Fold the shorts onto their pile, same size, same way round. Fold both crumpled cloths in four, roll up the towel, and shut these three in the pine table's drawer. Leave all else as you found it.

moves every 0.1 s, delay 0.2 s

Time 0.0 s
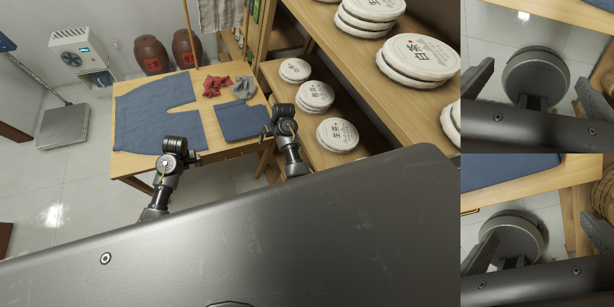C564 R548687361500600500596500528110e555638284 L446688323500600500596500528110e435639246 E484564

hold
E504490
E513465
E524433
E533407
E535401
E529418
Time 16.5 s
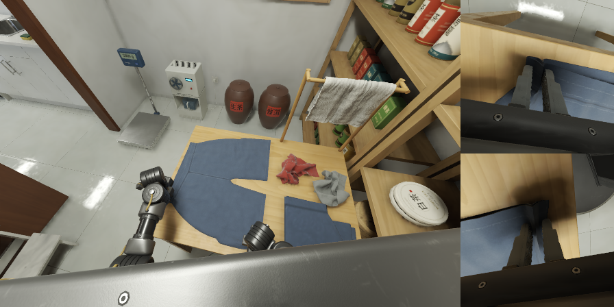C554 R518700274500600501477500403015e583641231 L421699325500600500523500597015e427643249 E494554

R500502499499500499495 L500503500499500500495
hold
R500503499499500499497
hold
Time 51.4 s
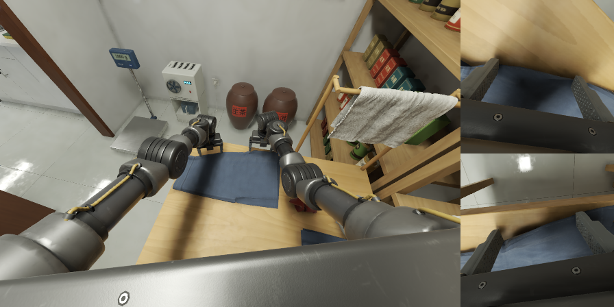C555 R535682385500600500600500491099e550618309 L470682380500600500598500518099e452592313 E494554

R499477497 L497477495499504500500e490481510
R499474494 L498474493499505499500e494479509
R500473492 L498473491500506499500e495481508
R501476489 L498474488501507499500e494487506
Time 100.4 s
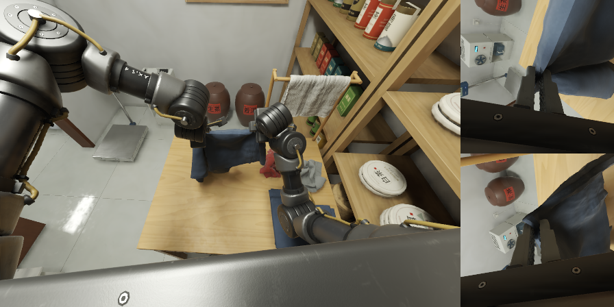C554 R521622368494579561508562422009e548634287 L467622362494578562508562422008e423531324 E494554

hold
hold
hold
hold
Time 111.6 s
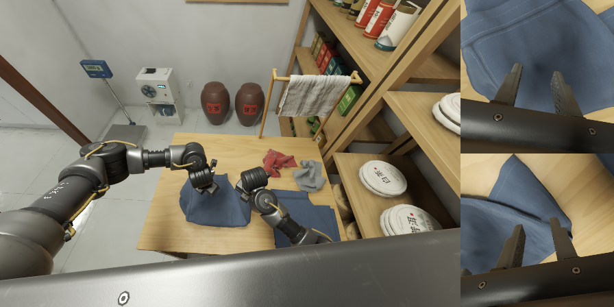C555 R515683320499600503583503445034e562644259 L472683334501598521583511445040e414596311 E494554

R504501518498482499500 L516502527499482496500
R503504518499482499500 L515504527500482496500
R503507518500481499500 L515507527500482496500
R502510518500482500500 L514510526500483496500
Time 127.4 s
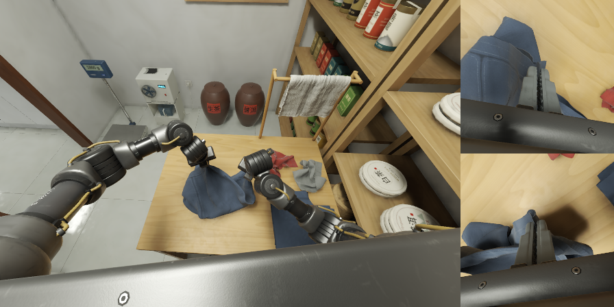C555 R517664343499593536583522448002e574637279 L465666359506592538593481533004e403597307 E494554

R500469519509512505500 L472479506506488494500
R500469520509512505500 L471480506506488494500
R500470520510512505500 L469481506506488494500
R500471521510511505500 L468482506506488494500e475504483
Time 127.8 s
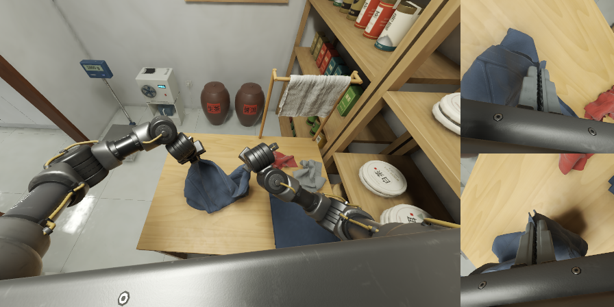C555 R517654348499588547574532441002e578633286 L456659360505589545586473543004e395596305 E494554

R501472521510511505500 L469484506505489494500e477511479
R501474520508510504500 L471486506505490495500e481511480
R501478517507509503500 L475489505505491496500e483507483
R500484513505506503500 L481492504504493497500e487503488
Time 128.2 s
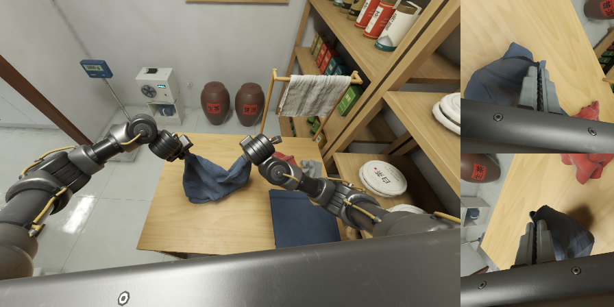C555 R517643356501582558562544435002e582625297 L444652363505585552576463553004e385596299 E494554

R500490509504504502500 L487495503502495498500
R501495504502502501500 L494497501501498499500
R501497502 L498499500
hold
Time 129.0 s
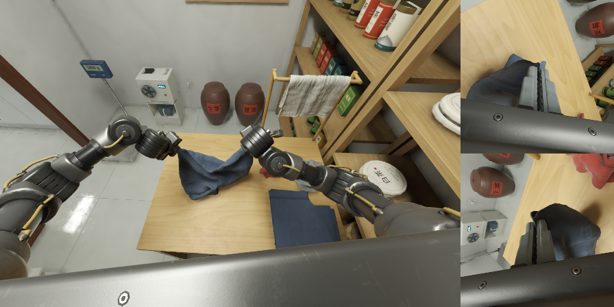C555 R517636362505577564554552433002e582619304 L436648365503582557569457558004e380598294 E494554

hold
hold
hold
hold
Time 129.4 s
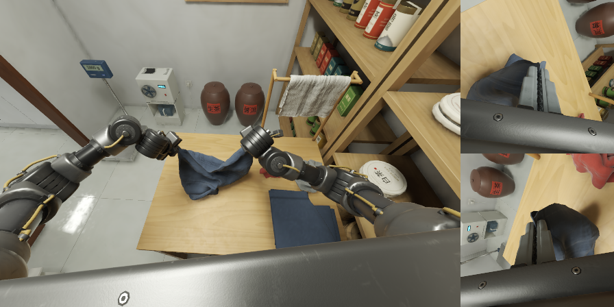C555 R517636362505577564554552433002e582619304 L436648365503582557569457558004e380598294 E494554

hold
hold
hold
hold
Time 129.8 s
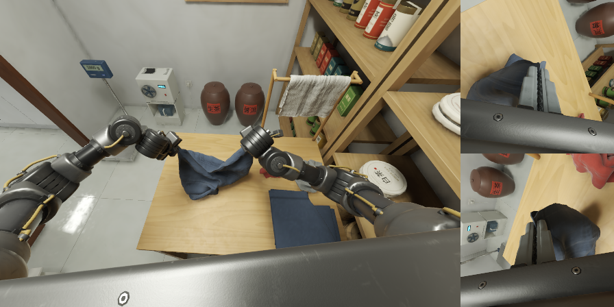C555 R517636362505577564554552433002e583619304 L436648365503582557569457558004e380598294 E494554

hold
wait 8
L500499500
R500497501501501501500 L498497501501499498500
R500492503503502502500 L495494503502498497500
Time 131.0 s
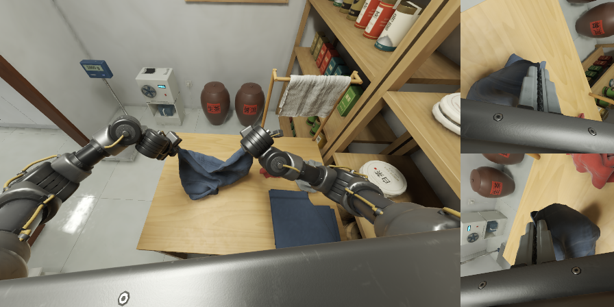C555 R517636362505577564554552433002e582619304 L436648365503582557569457558004e380598294 E494554

R499485507505503504500 L490489505504496495500
R499480510506504506500 L487485508506495494500
R499474513508505507500 L483480511507493492500
R499471516509506508500 L481477514508492490500
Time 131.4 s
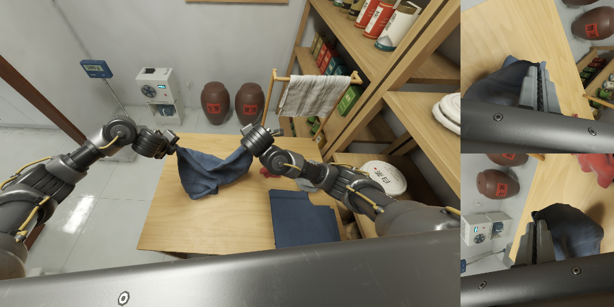C555 R517632364504574567550556434002e583618306 L433646366505580560565452559004e377598292 E494554

R499467518510507508500 L479474516509491489500
R499467519510507509500 L480475517509492489500
R499467519511507509500 L481474518509492489500
R500468520511506509500 L482475519509492489500
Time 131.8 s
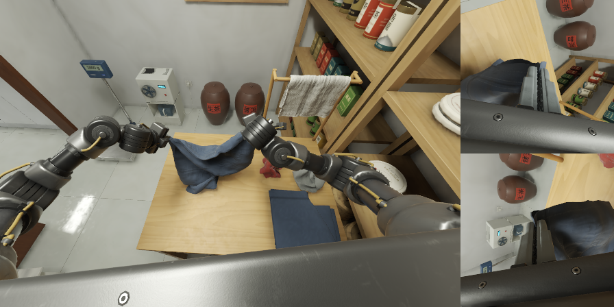C555 R516622370502567574539568438002e585612311 L426637371508573568552439560004e371597287 E494554

R501468520510506509500 L484474520510491489500
R501468520510506509500 L485474521510491490500
R500468521510507509500 L486474521509491490500e501509493
R500468522511507509500 L487475522509492489500e506514495
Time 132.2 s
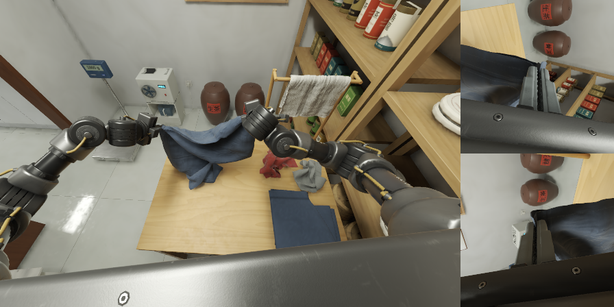C555 R516610377501557582525580445002e586603317 L420628379510563577536426556003e366597282 E494554

R501470522510506509500 L489476522509492489500e511519496
R502470522510506508500 L490475523509491489500e514519498
R502469522510506509500 L492474523509491489500e517518501
R502469522511506508500 L494475523509491490500
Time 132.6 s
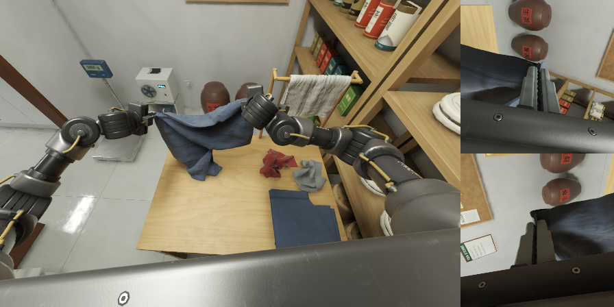C555 R516598386503545589511588454002e587594323 L415618387509553584519416551003e368601280 E494554

R501470522510505507500 L496476523510493492500
R501469523510503504500 L497475524510495494500
R500470523509502502500 L498475525510498497500
R501470524509501500500 L499475527510499499500
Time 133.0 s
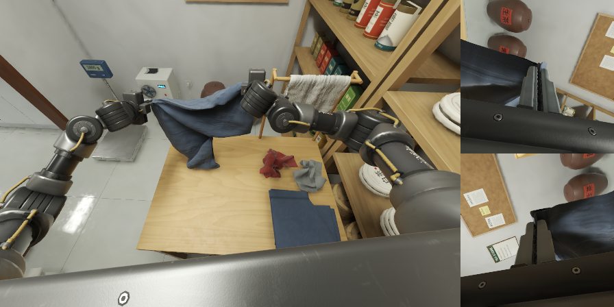C555 R517586394506534594499594466002e587583328 L412609396506542591504409542003e373606281 E494554

R502471525508500500500 L500476528510500499500
R502471526509500500500 L500475530510500499500
R502471527509500500500 L500475531510500499500e511490518
R502471527509500499500 L500475533510500500500
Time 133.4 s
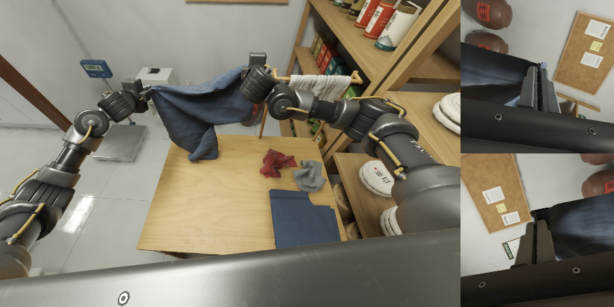C555 R517575404507523597498597477002e586576331 L412600407506530595501405530003e377605286 E494554

R502472527508499499500 L500476533510500500500
R502472527509500499500 L501477533510500499500
R502475525508500500500e492492504 L502478531509500499500
R501479521507500500500e491497502 L502482526507500500500
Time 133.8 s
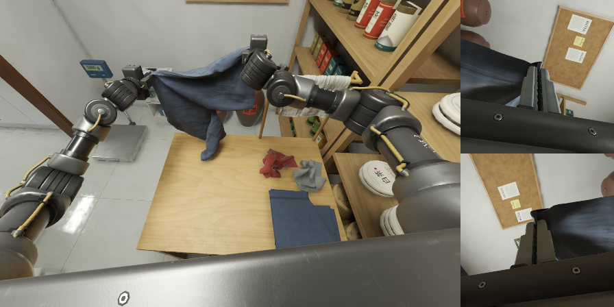C555 R518565414507513599499599487002e585571332 L412592419506518598501402518003e382601293 E494554

R501485515505500500500 L501487519505500500500
R501488510504500499500 L500490512504500500500
R500493504 L499494506
L500497501
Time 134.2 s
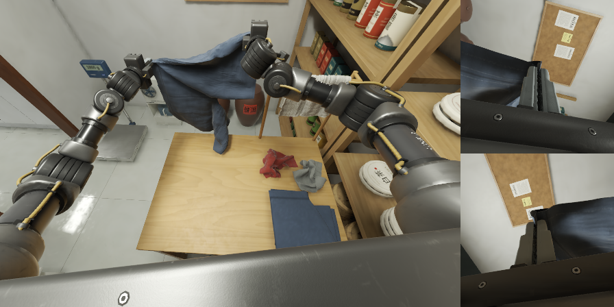C555 R518557422507504600499600496002e581569333 L412585429507509599501400509003e389597301 E494554

R500499499501500500500
hold
hold
hold
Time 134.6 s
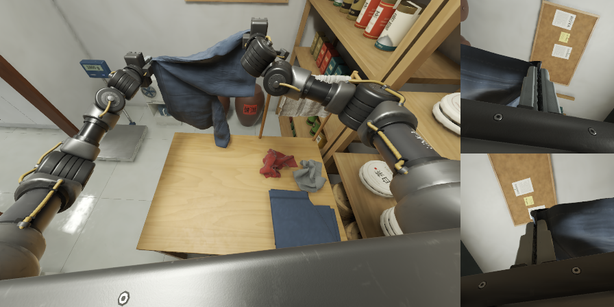C555 R518557423507503600500600497002e581568334 L412584430507509599501400509003e389596302 E494554

hold
hold
hold
hold
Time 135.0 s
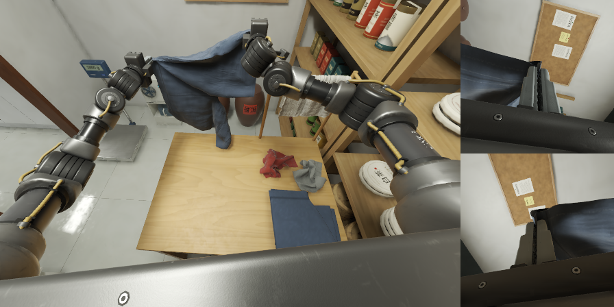C555 R518557423507503600500600497002e581568334 L413585430507509599501400509003e389596302 E494554

hold
hold
hold
hold
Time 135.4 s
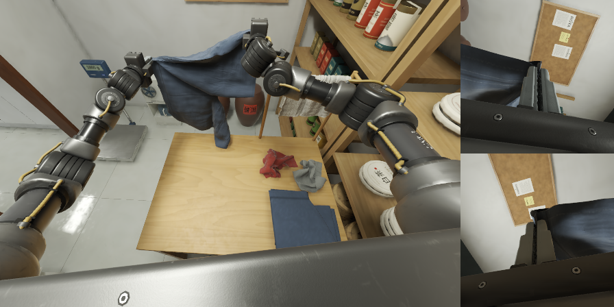C555 R518557423507503600500600497002e581568334 L412585430507509599501400509003e389596302 E494554

hold
hold
hold
hold
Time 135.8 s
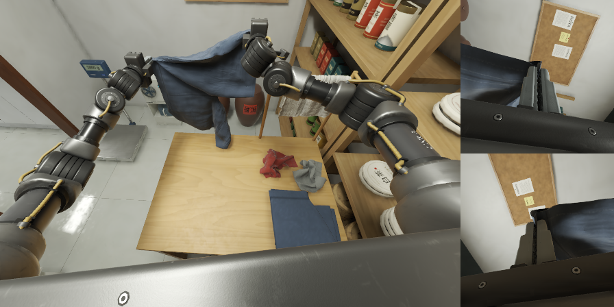C555 R518557423507503600500600497002e581568334 L412585430507509599501400509003e389596302 E494554

hold
hold
hold
hold
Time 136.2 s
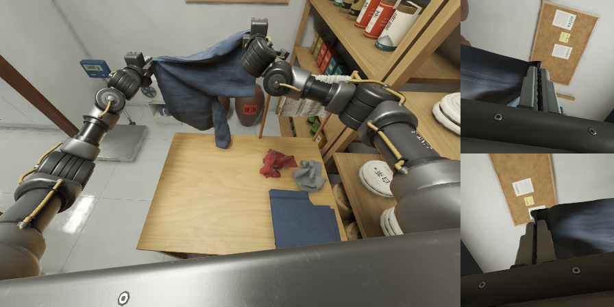C555 R518557423507503600500600497002e581568334 L412585430507509599501400509003e389596302 E494554

hold
hold
hold
hold
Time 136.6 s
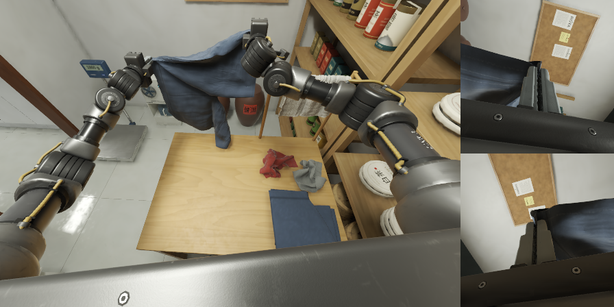C555 R518557423507503600500600497002e581568334 L412585430507509599501400509003e389596302 E494554

hold
hold
hold
hold
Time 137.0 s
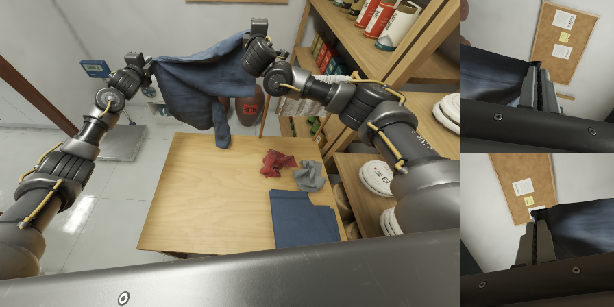C555 R518557423507503600500600497002e581568334 L412585430507509599501400509003e389596302 E494554

hold
hold
hold
hold
hold
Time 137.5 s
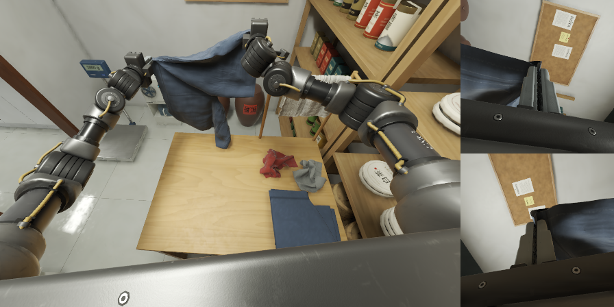C555 R518557423507503600500600497002e581568334 L412585430507509599501400509003e389596302 E494554

hold
hold
hold
hold
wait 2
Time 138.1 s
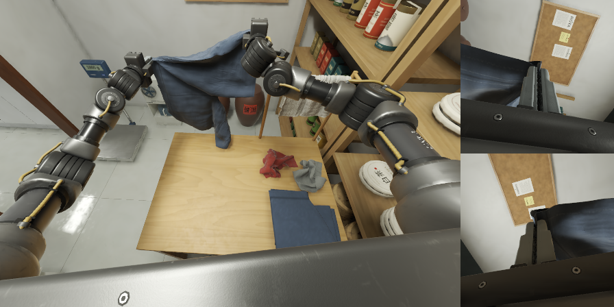C555 R518557423507503600500600497002e581568334 L412585430507509599501400509003e389596302 E494554

hold
hold
hold
hold
hold
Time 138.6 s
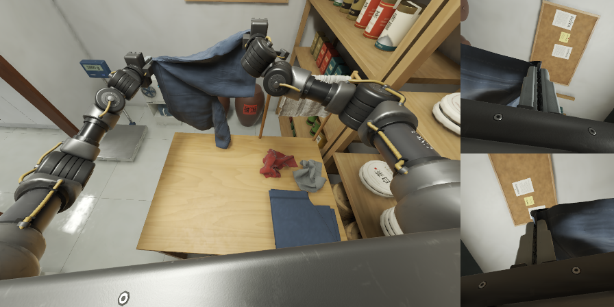C555 R518557423507503600500600497002e581568334 L412585430507509599501400509003e389596302 E494554

hold
hold
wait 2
Re496508499
Re490519498
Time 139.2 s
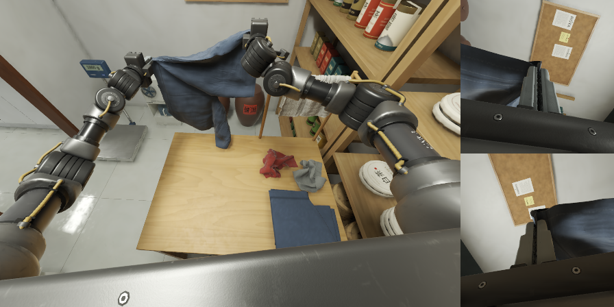C555 R518557423507503600500600497002e581568334 L412585430507509599501400509003e389596302 E494554

Re484528496
R500499500e480530495
Re477531494
Re474531493
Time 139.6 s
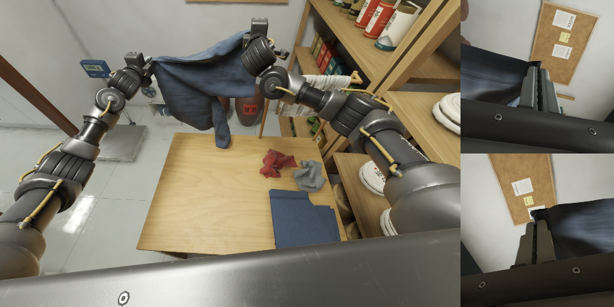C555 R518557423506504600500600496002e578575333 L412585430507509599501400509003e389597302 E494554

Re471532491
R501498499e468531489
Re464530488
Re461528486
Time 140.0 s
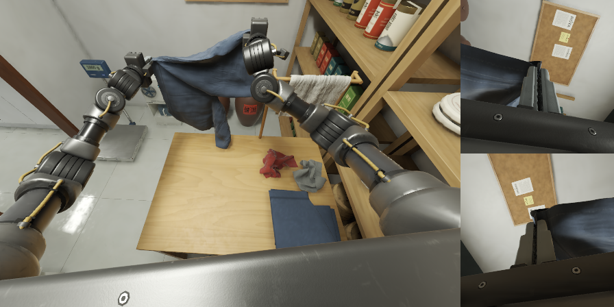C555 R518557423506504600500600496002e568587330 L412585430507509599501400509003e389596302 E494554

Re458526484
Re455522483
Re454519482
Re466512487
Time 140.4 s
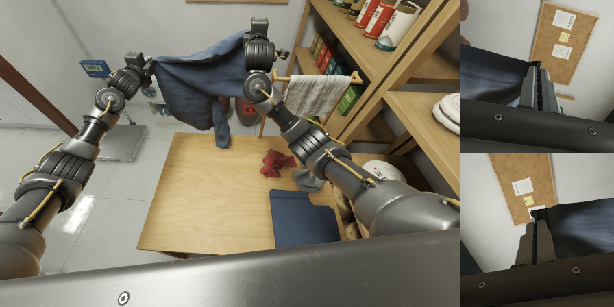C555 R518557423506504600500600496002e554598325 L412585430507509599501400509003e389596302 E494554

hold
hold
hold
hold
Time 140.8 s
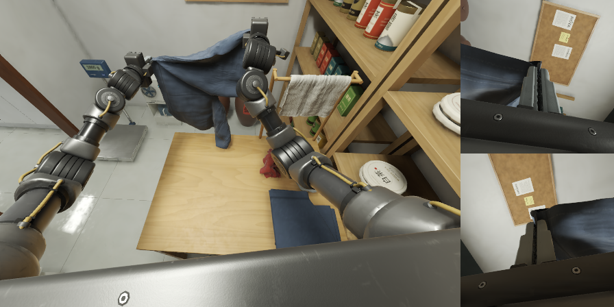C555 R518557423507504600500600496002e542602320 L413585430507509599501400509003e390596302 E494554

hold
R500499499
Le510508500
L500499500e519515500
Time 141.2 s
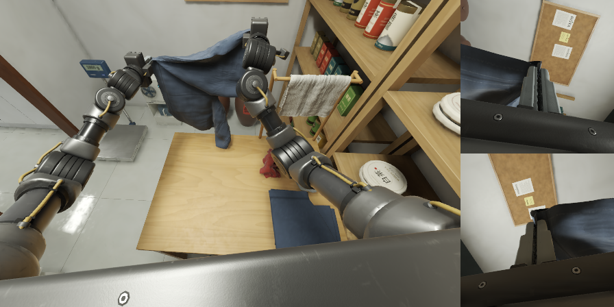C555 R518557423507503600500600497002e542602320 L412584430507509599501400509003e389596302 E494554

Le526519500
L501499500501499500500e527517501
Le528515501
Le529514501
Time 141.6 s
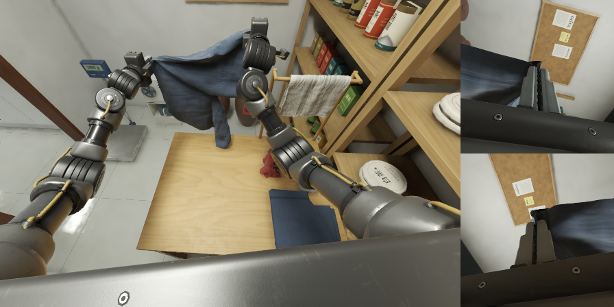C555 R518557423507503600500600497002e542603320 L413584430507509599501400509003e395601302 E494554

L499499499e531512502
Le531510503
Le524506503
hold
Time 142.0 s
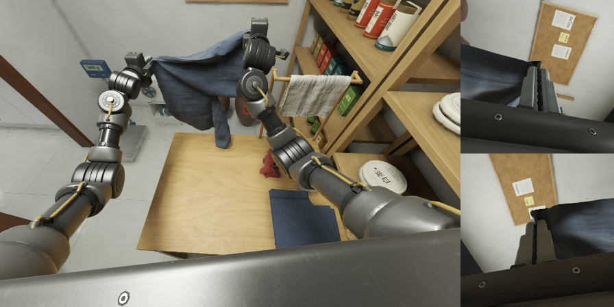C555 R518557423507503600500600497002e542603320 L412585430506508599501400508003e406606302 E494554

hold
hold
hold
hold
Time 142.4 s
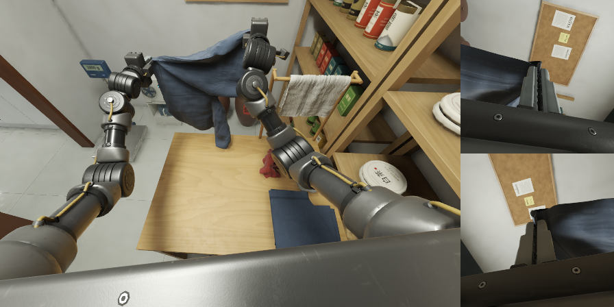C555 R518557423507503600500600497002e542603320 L412585430506508599501400508003e412608303 E494554

hold
hold
hold
hold
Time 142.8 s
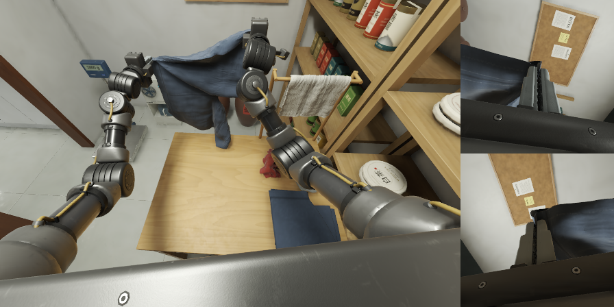C555 R518557423507503600500600497002e542603320 L412585430506508599501400508003e412608303 E494554

hold
hold
hold
hold
hold
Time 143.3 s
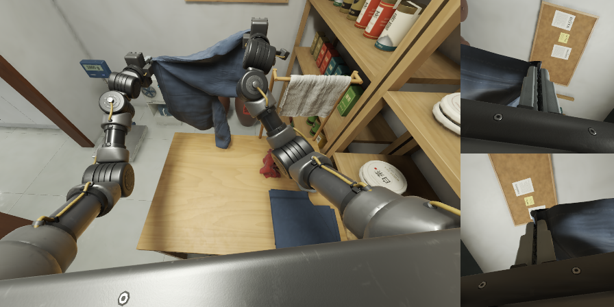C555 R518557423507503600500600497002e542603320 L412585430506508599501400508003e412607303 E494554

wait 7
R501499496 L501499495
R502498491501500500500 L501498491
R503497485 L503498485
R504496479502500500500 L504496479
R505496473 L506495473
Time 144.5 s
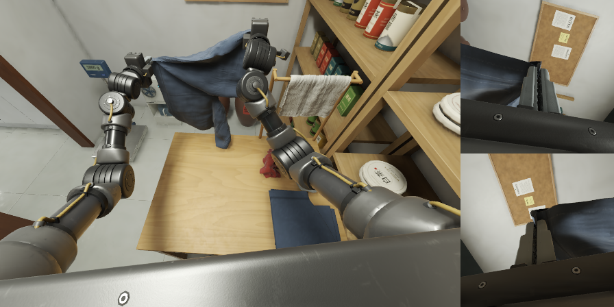C555 R518557422507503600500600497002e542603319 L413585429506508599501400508003e412609302 E494554

R507496469502501500500 L507495468
R508495467 L507495466
R508495467502501500500e502507495 L507495466
R507495467502500500500 L507494466
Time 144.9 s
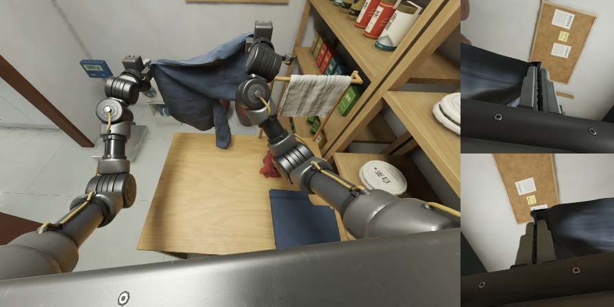C555 R520556413506501600500600499002e543607317 L415583420506508599501400508003e412615296 E494554

R507495467502500500500e490508491 L507495467
R507495467502500500500e474511483 L507495467500500499500
R507495467e462512477 L507495466
R507495466502501500500e459510475 L507495466
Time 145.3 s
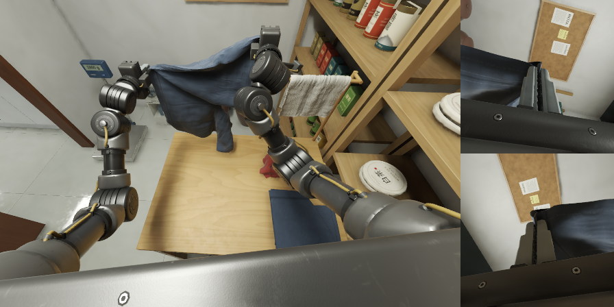C555 R523554399506499600500600501002e540611313 L418582405506508599501400508003e413623288 E494554

R507495467502501500500 L506495467
R507496470 L507496470
R507496476e487499494 L506496475
R505497483501501500500e493498497 L505497483
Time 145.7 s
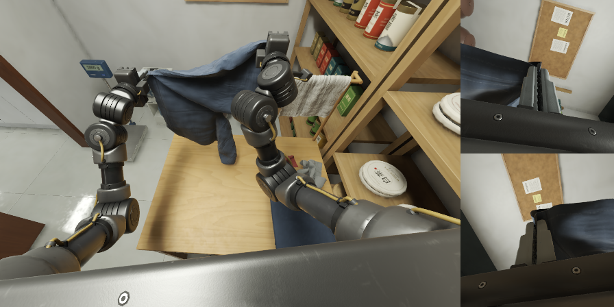C554 R525552388506498600500600503002e529614307 L420580394506509599500400509003e414627283 E494554

R503498488 L503498488
R501499494501500500500
hold
hold
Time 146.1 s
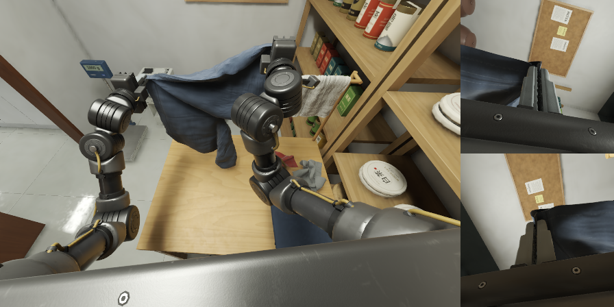C555 R527552380507496600500600504002e524614304 L422579386506509599500400509003e414630279 E494554

hold
L500499499
hold
hold
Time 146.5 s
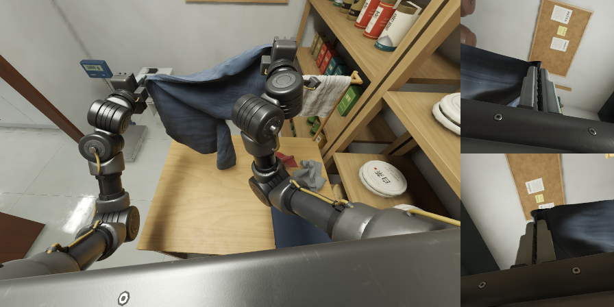C555 R527552380507496600500600504002e525614304 L422579386506509599500400509003e414630279 E494554

hold
hold
hold
B496500500
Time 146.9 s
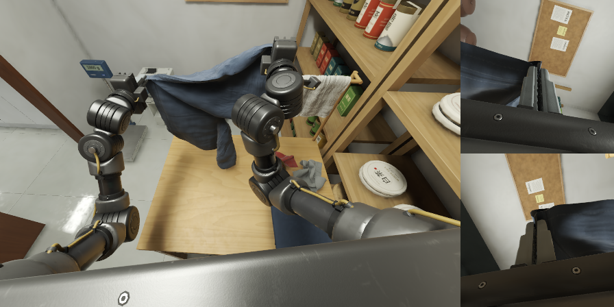C555 R527552380507496600500600504002e525614304 L422579386506509599500400509003e414630279 E494554

B488500500
B476500499
B464500499
B453500498
